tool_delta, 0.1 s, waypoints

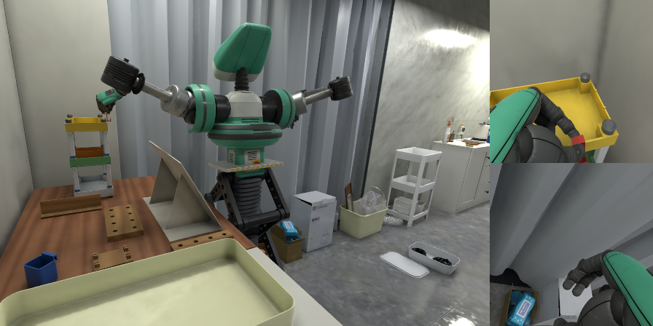R 301 183 1703, 0 100 1, -11 -1 99, 36, tips 15 21 124, 24 73 126, 6 73 126, -10 40 66, -21 39 60. L -650 104 1274, -32 82 48, 82 -1 57, 0, tips 15 -36 125, 16 -56 126, 7 -45 62, -10 -43 56, -22 -42 51. Base. Camera 479, 1 25 97, 100 -4 0

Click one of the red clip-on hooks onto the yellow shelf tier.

R501500499501500500499t500500500i501500500r500500500l500500500 L497494504499488500500t502488497i502511497m500500500r501500500l501501501 B500500500
